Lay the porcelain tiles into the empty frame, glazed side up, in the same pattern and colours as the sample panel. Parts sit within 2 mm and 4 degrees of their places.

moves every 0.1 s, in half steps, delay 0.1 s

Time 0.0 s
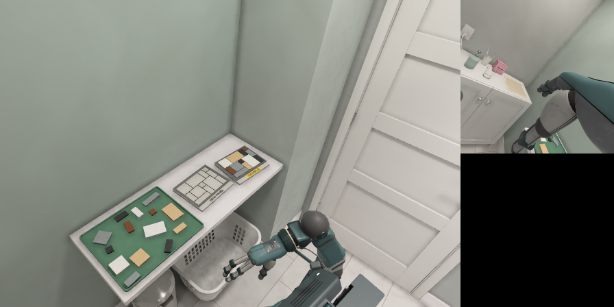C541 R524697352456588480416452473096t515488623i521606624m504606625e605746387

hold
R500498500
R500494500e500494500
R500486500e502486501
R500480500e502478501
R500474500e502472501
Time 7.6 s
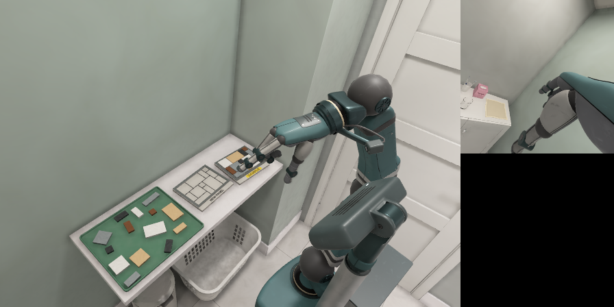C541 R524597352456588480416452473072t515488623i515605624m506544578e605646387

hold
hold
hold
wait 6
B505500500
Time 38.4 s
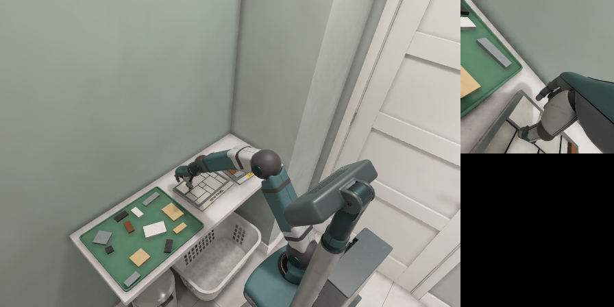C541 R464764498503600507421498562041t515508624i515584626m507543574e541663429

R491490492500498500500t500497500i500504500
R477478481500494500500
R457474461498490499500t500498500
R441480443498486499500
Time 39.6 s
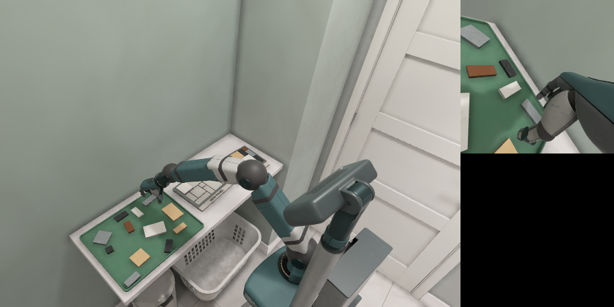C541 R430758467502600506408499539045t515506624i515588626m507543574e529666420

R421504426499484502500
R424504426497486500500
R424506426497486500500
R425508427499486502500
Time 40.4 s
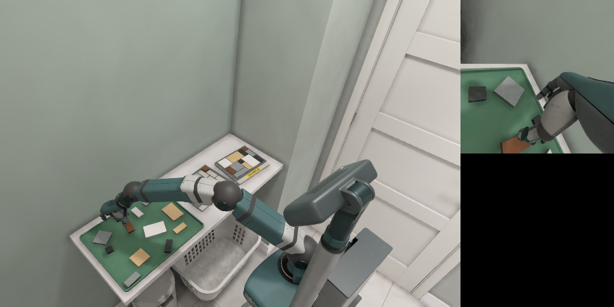C541 R400761439501600504402500521045t515506624i515588626m507543574e510683412

R449530449499492502500
R469530469
R486520486500498500500
hold
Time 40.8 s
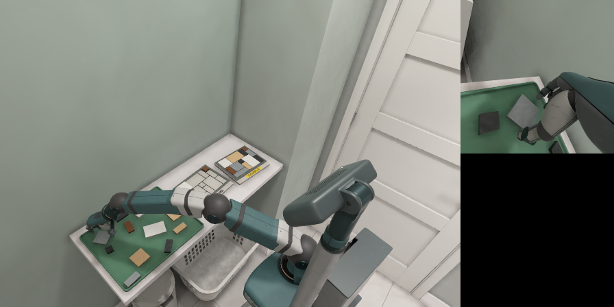C541 R389767428501600504401500515045t515506624i515588626m507543574e502695409

hold
hold
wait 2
R500508500499502502500
R500518500
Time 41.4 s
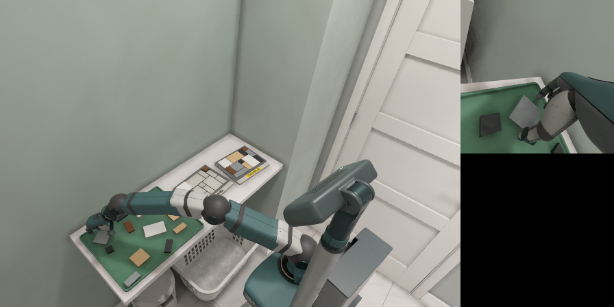C541 R388768428501600504401500515045t515506624i515588626m507543574e502697408

R500522500
R500518500
R502510501
hold
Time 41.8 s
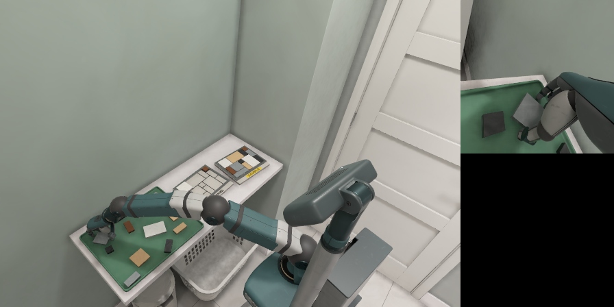C541 R388772428500600503401500516045t515506624i515588626m507543574e501698408

hold
R500500500t500503500i500499500
Rt500506500i500496500m500500497
hold
Rt500505500m500500497
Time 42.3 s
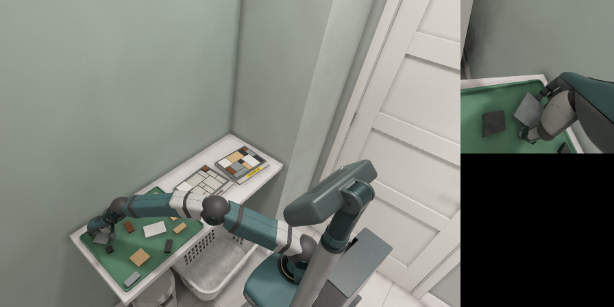C541 R388772428500600503401500516041t515509624i515586626m507544572e501698408

Rt500505500i500496500m500500497
Ri501496500m500500497
Rt501504500i501496500m500500497
Rt501504500i501496500m500500497
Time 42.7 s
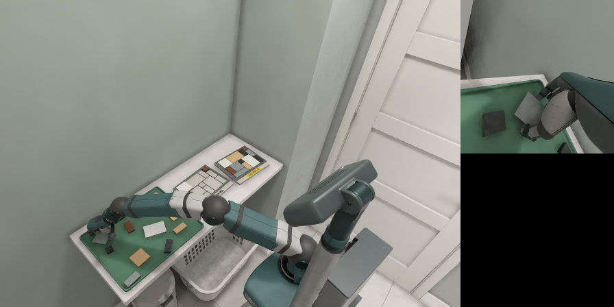C541 R388772428500600503401500516035t515513624i515583626m507544569e501698408

R501500498507490498500t500505500i500496500
R500500497515478497500i500495500
R501500496520474498500
R501502496521472499500t500505499
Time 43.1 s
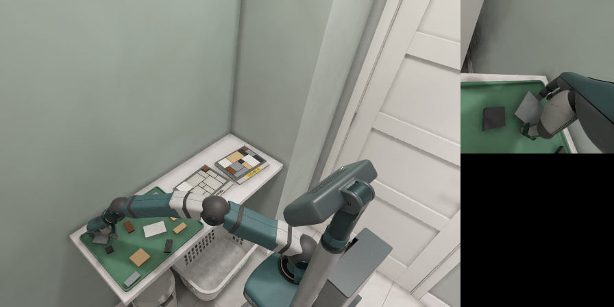C541 R388772428501599510400500506034t515514625i515582626m507544566e501698408

R501502496520472501500
R501502496520474501500
R501502496522474502500
R501502496519478503500
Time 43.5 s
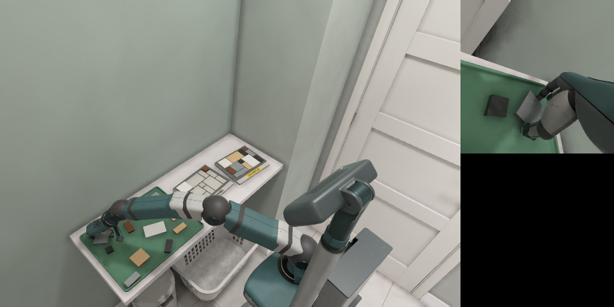C541 R388772428497597525401500487034t515514624i515583626m507544566e502696407

R500498500503496500500
R499494504487516497500
R498490506478526498500
R499486504477528499500
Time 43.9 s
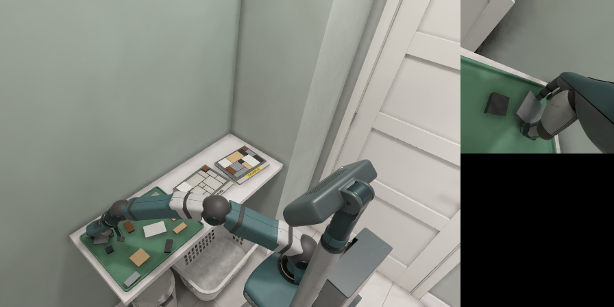C541 R388771428497597524401500487034t515514624i515583626m507544566e502696407

R506478508482526500500
R517468514487520500500
R544460531493516502500
R568462549497512503500
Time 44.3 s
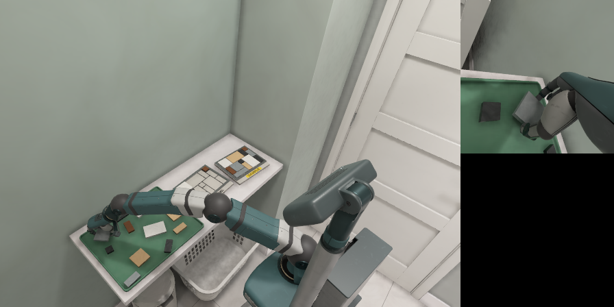C541 R391766430500599512400500504034t515514624i515583626m507544566e503694408

R582468561500512503500
R587476562500512503500
R587484562500514503500
R588486566500514503500
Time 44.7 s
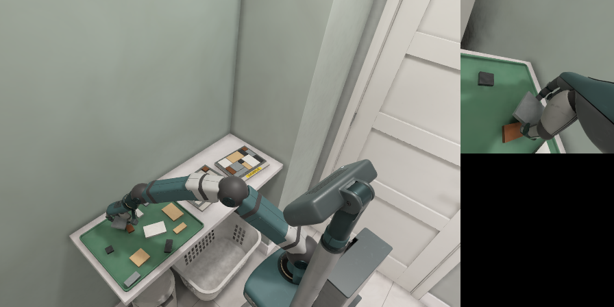C541 R408761442498599512401497514034t515514624i515583626m507544566e514677411

R588490566502516501500
R588492566500516500500
R587494564502516501500
R588494566502516501500
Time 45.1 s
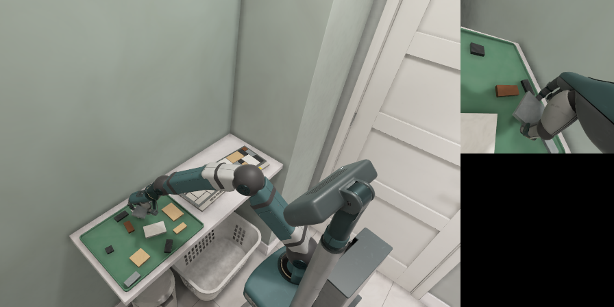C541 R426759455498599513403495525034t515514624i515583626m507544566e526666414

R590496567502518501500
R590498567500518503500
R588500566500520503500
R588502566502520501500
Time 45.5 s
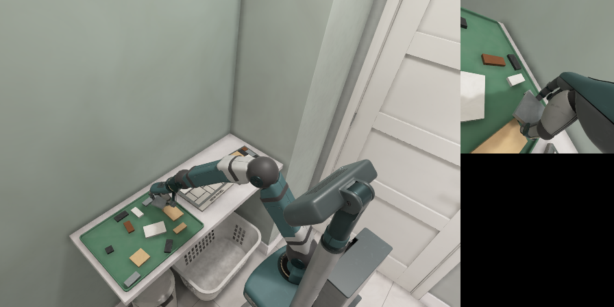C541 R444758468497599514408492537034t515514624i515583626m507544566e536660416

R590504567502520501500
R591506566502520501500
R590508564503520503500
R588512566503520503500
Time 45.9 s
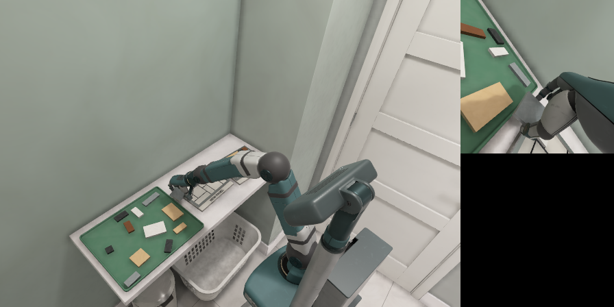C541 R463759481497599515414490550034t515514624i515583626m507544566e545656418

R582514561502520501500
R570518553502518501500
R550520537502512501500
R530520523500506500500
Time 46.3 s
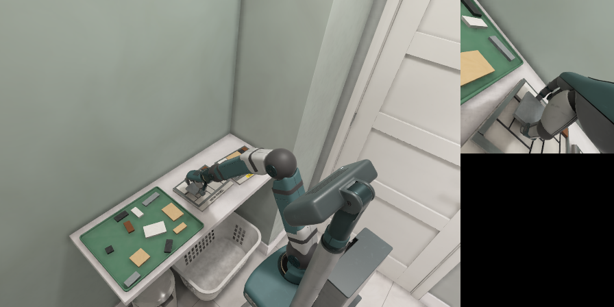C541 R478763492497599517422488561034t515514624i515583626m507544566e550655421

R517512511
R506504505501502498500
hold
R500498500500500500500
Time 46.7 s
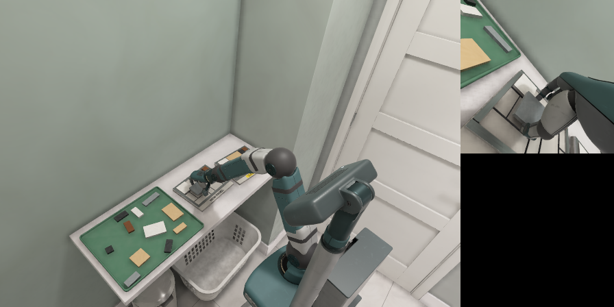C541 R481765494498599517423488563034t515514624i515583626m507544566e550656423

hold
hold
R502506501
R503514500
R503516500
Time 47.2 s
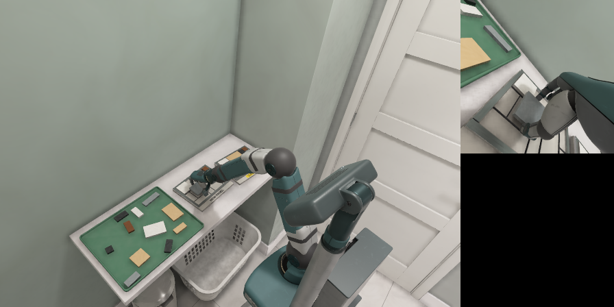C541 R481766494498599517423488563034t515514624i515583626m507544566e550656423

R501512498
R500508500
hold
hold
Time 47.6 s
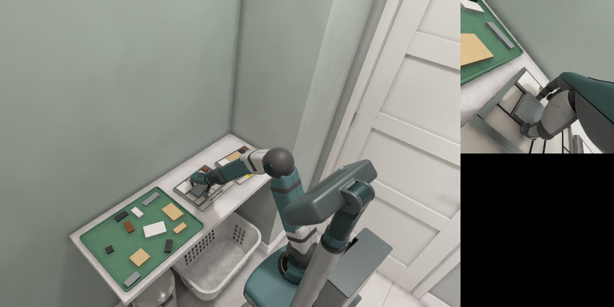C541 R481768494498599517423488563034t515514624i515583626m507544566e549657425

hold
Rt500502500i500497500
R500498500500498497500t500501500i500499500
R500496500t500498500i500502500
R498492499498500499500t500496500i500505500
R495478496t500492500i500506500m500500502
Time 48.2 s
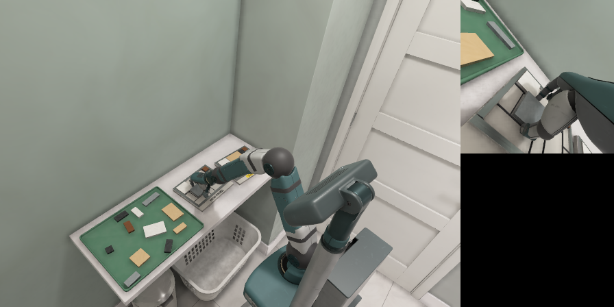C541 R481768494499599517422489562035t515513624i515583626m507544566e549657425

R486464488496502502500i500504500m500500505
R459462471489502507500m500500506
R432468451484504510500m500500505
R415478440481504510500m500500503
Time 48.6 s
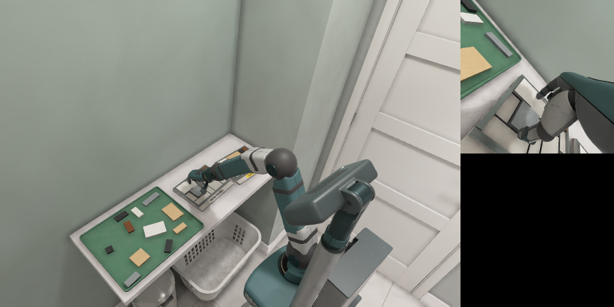C541 R477762491497599513423490563045t515506624i515589626m507543570e550655421

R412486434480506512500m500500502
R412492434480506512500
R410496433481506513500
R407498433481508513500
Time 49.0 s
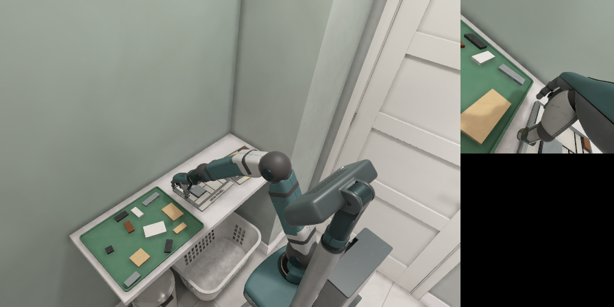C541 R459758478490599499427493568046t515505624i515589626m507543574e545656419

R410502433480508515500
R410504433482508516500
R411506431482510516500
R413510433482510516500
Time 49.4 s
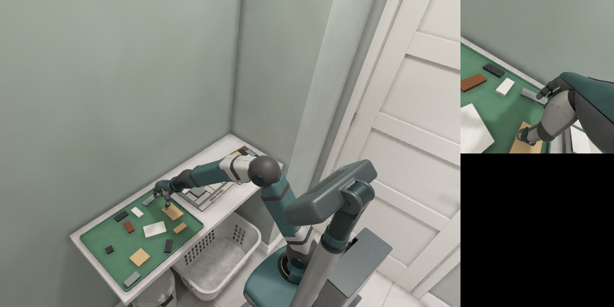C541 R442758466481597488431496572046t515505624i515589626m507543574e537660417

R414516434480510517500
R416522435480510517500
R421528439482510519500
R440534453484508516500
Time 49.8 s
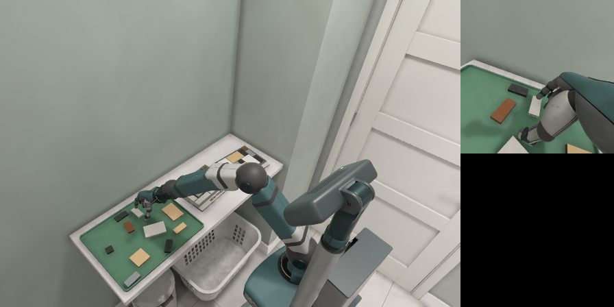C541 R424761452469592476436498577046t515505624i515589626m507543574e527666415

R463536469491506511500
R483522486495502506500
hold
hold
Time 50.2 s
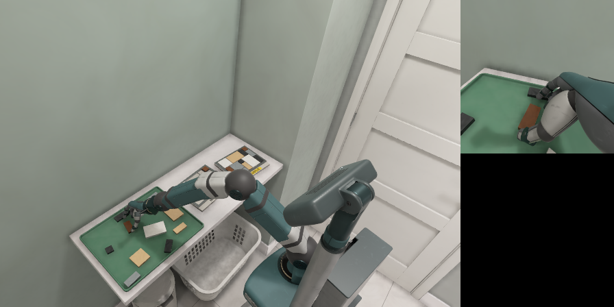C541 R412768443459586470441500580046t515505624i515589626m507543574e520672414

R502500501500500500500
hold
hold
R500510500
R502518501
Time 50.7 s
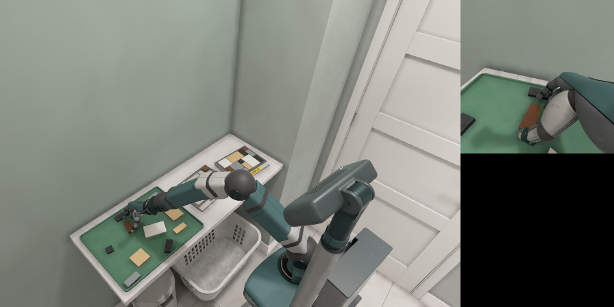C541 R412768443459586470441500581046t515505624i515589626m507543574e520672414

R500522500
R500516500
R500510500
hold
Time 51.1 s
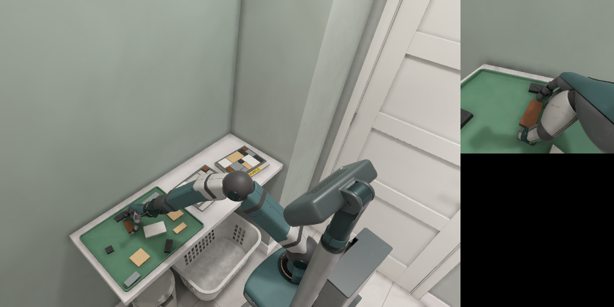C541 R412772443459586470441500580046t515505624i515589626m507543574e518674414

hold
Ri500499499
Rt500507500i500497499
Rt500513500i500490499
Rt500502500i500498500
Rt500504500i500494500m500500499
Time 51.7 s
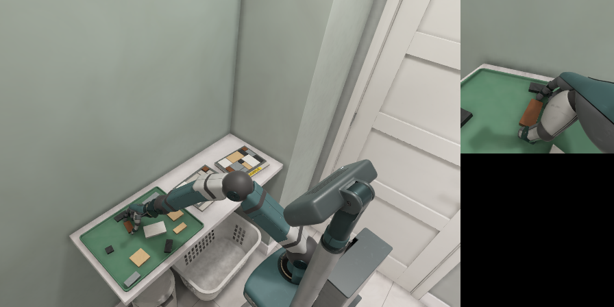C541 R412772443459586470441500581039t516510624i515585625m507543574e518674414

Rt500503500i501495500m500500497
hold
Rt500505500i500496500m500500497
Ri500496500m500500497
Rt500505500m500500497
Ri500495500
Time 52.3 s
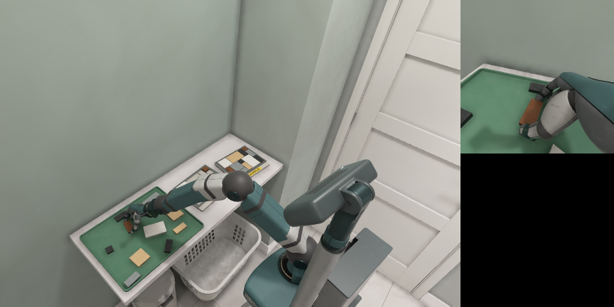C541 R412772443459586470441500581035t516512624i515581625m507543569e518674414

R500500500501498498500m500500498
R499500502506490492500
R497498500513482485500
R496498499517476480500
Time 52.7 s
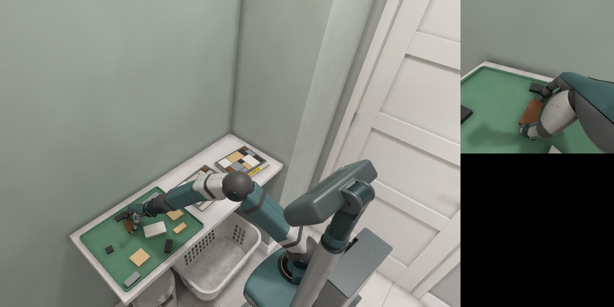C541 R412772443464589471437500578035t516512625i515581625m507544567e518674414

R494498498518474481500
R494498498518474484500
R497498497518472484500
R497500497518472484500
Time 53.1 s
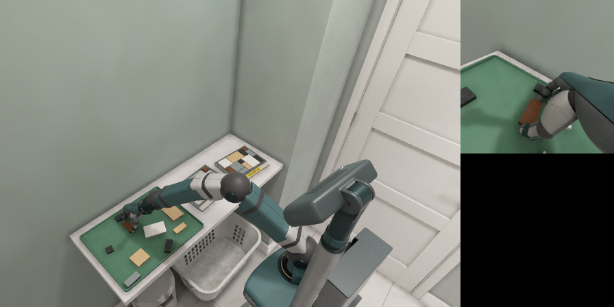C541 R412772443481596478424500565035t516512625i515581625m507543567e517676414

R497500497519472487500
R497500497519472490500
R498500496519470490500
R497500495519470490500
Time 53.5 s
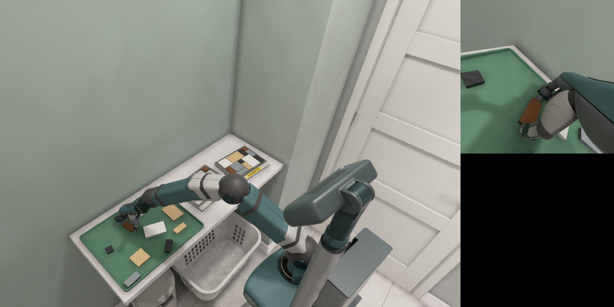C541 R412772443494599489412500547035t516512625i515581625m507543567e515677414

R497500495519472493500
R498500496519472493500
R500500497521470494500
R500500497519470495500
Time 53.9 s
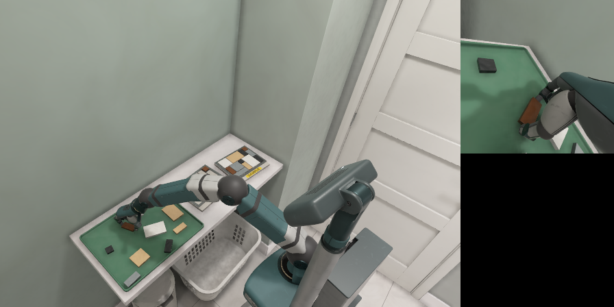C541 R411772443501600502404500527035t516512625i515581625m507543567e514678413

R501500496521472497500t499505500
R501502496521472497500
R501502496521472497500
R501502496521472499500
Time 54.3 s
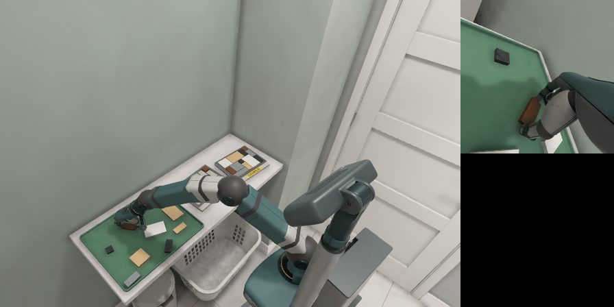C541 R411772442501598518400500506035t516513625i515581625m507543567e514678412

R501502496520476501500
R501498498504494501500
R499494502487516500500
R496492505479528501500
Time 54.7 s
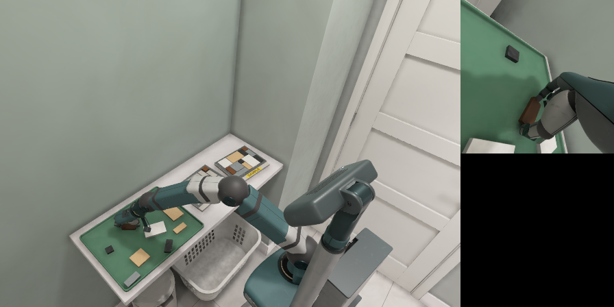C541 R412772442499597525400500496035t515513625i515581625m507543567e515677412

R499490504476530501500
R501488506477530502500
R505484507481528505500
R525468520488522505500
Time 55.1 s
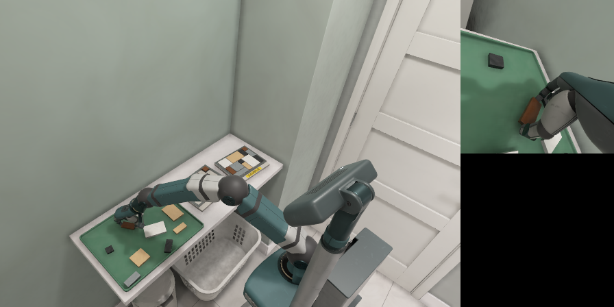C541 R411770442502600509402500518035t515512625i515581625m507543567e515677413

R547454534496514505500
R570454548500512503500
R583466556502514504500
R589478561502516504500
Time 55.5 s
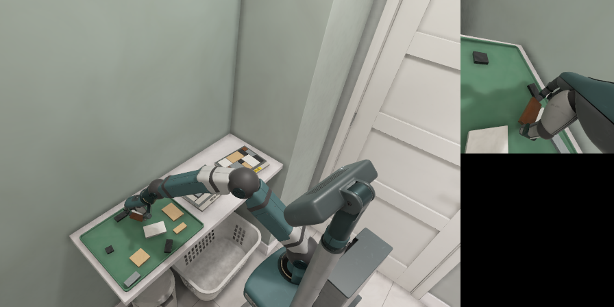C541 R422761450499600506404498529035t515512625i515581625m507543567e522670414

R592484564502516504500
R591490566502518504500
R591494566502518504500
R593498567502518501500
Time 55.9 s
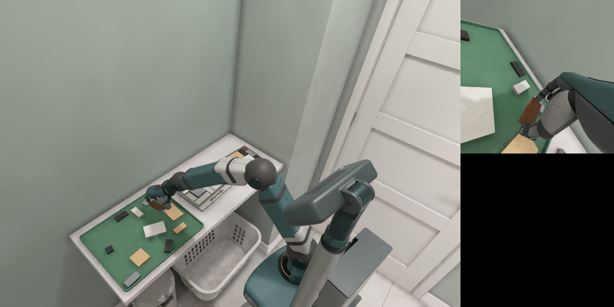C541 R441759463496600508409493541035t515512625i515581625m507543567e535661415

R594502565502520501500
R593506567502520504500
R590510564505520504500
R584516559503518503500
